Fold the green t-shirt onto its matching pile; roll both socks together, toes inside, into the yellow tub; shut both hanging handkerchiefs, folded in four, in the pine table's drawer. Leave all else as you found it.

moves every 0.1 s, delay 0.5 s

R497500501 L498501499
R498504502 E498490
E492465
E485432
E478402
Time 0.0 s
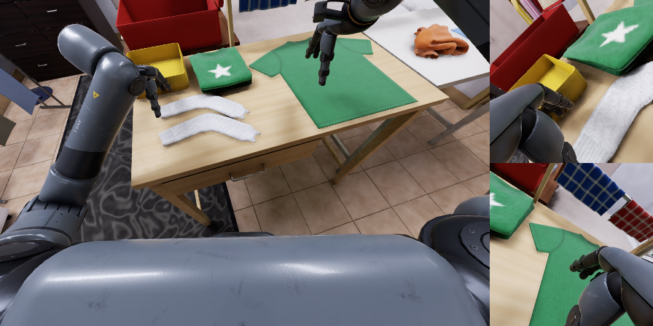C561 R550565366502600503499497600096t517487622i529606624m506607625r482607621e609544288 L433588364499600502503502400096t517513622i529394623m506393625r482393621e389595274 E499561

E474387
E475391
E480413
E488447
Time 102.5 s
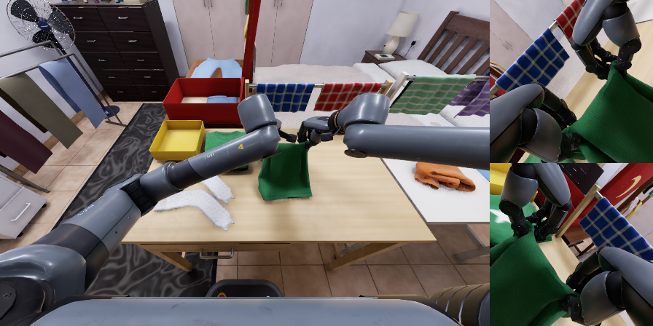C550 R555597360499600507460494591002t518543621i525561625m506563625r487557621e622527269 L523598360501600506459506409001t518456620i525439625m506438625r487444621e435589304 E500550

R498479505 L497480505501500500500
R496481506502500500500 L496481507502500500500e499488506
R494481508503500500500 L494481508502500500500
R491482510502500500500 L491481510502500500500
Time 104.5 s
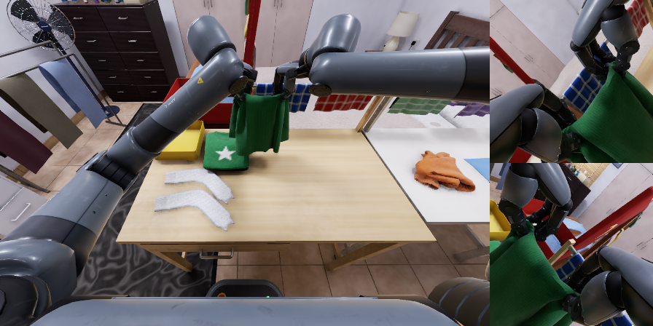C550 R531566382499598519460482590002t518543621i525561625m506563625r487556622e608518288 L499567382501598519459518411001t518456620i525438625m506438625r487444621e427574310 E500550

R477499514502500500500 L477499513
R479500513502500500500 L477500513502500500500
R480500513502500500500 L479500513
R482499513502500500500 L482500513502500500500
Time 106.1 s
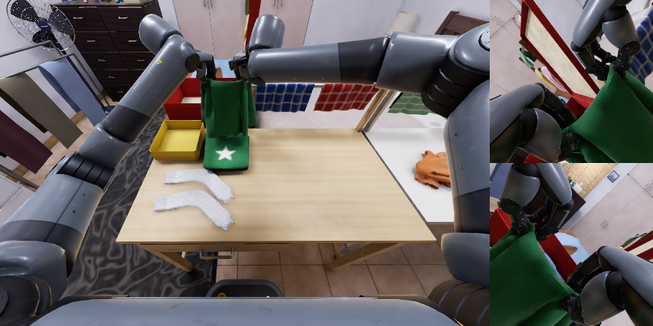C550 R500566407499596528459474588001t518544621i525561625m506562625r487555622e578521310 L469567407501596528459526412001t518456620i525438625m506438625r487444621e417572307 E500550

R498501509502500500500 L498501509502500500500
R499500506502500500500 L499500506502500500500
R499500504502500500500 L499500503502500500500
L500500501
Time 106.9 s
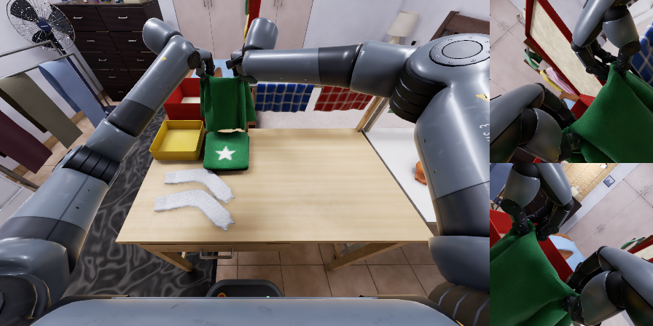C550 R498567417499595533459470586001t518544621i525561625m506562625r487555622e571526313 L467568417501595533459530414001t518456620i525438625m506438625r487444621e420570309 E500550

hold
hold
hold
hold
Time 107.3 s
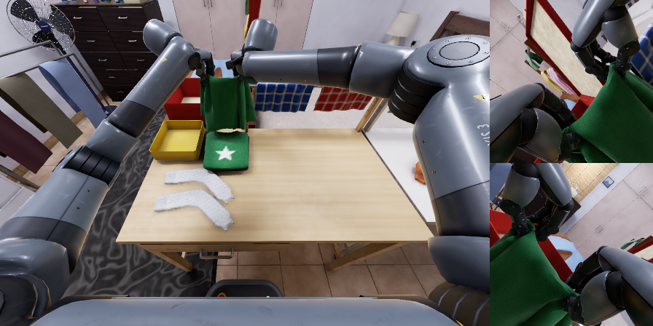C550 R498567417499594533459469586001t518544621i525561625m506562625r487555622e570526314 L467568417501594533459531414001t518456620i525438625m506438625r487444621e420570309 E500550

hold
hold
hold
hold
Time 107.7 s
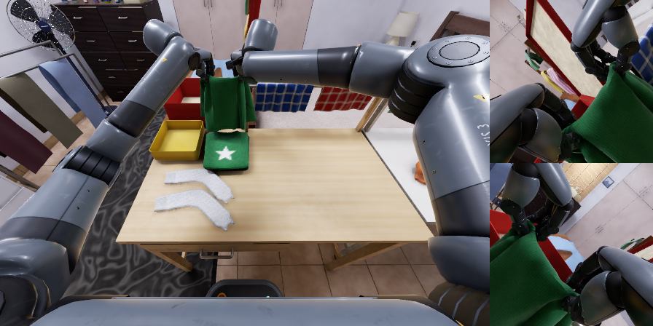C550 R498567417499594533459469586001t518544621i525561625m506562625r487555622e570526314 L467568417501594533459531414001t518456620i525438625m506438625r487444621e420570309 E500550

hold
R500502499 L500502499
R500505498501500500500 L500505498501500500500
R500509496e504500499 L500509496
R500512495501500500500 L499512495
R500513494 L499514494501500500500
R500515493 L500515493
R500515491501500500500 L501514492501500500500
R500514490502500500500 L500513490502500500500e491510491
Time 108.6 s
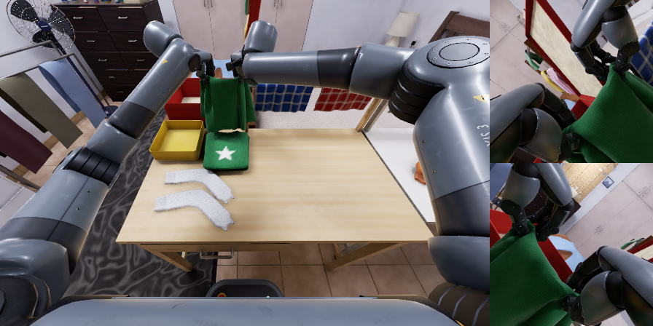C550 R498568417499594534459469586001t518544621i525561625m506562625r487555622e571526314 L467569417501594534459531414001t518456620i525438625m506438625r487444621e420571308 E500550

R501514489502500500500 L500514488502500500500
R500515487502500500500 L499515486502500500500
R499515485502500500500 L500516485
R500516483502500500500 L500516484501500500500
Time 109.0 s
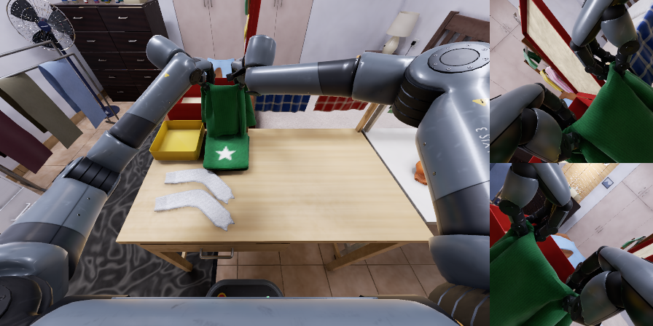C550 R498574414499594534460468586001t518544621i525561625m506562625r487555622e573528314 L467575414501594535459532415001t518456620i525438625m506438625r487444621e418576305 E500550

R500517482502499500500 L500516482502500500500
R500517482502499500500 L500516481502500500500
R500516481502500500500e511509497 L500516481502500500500
R500517480e510508497 L500517481502500500500
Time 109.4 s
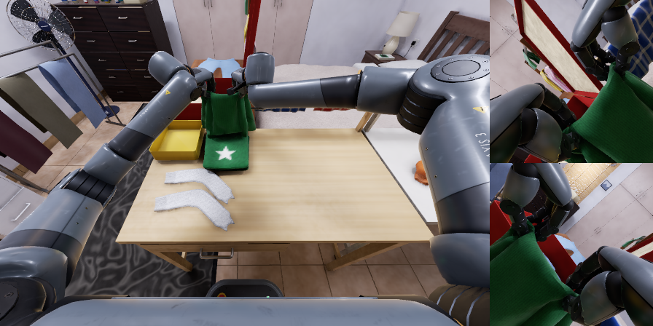C550 R498580409499593537460466585001t518544621i525561625m506562625r487555622e578532313 L467581409501593538459535416001t518456620i525438625m506438625r487444621e414581301 E500550

R500517481502500500500e507509498 L500517481
R500517482502500500500 L500517481502500500500
R500516482502500500500 L500516482
R500516483 L500516483502500500500
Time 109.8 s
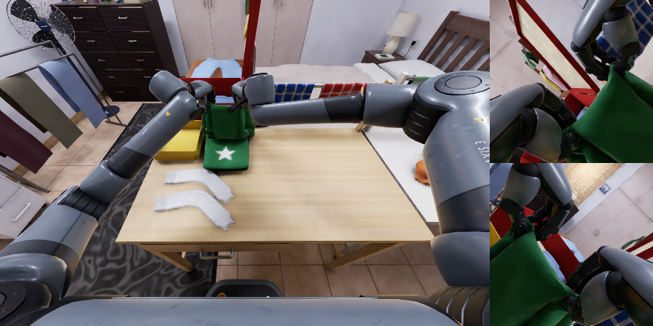C550 R498588402499591540459463583001t518544621i525561625m506562625r487555622e583536312 L467588402501592540459537416001t518455620i525438625m506438625r487444621e410588294 E500550

R500515484502500500500 L500515484502500500500
R500515484503500500500 L500516484502501500500
R500516484503500500500 L500516484502501500500
R500516483502499500500 L500516484503500500500
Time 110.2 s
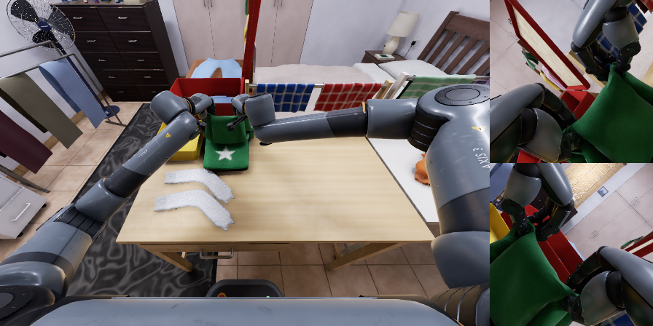C550 R498595394499590543459460582001t518544621i525561625m506562625r487555622e586540311 L467596394501590543459540418001t518455620i525438625m506438625r487444621e407594285 E500550

R500516483502499500500e502509499 L501515484503500500500
R500515484503500500500 L500515484502500500500
R499514484503500500500 L500515484502500500500
R500515484502500500500 L500515485503500500500
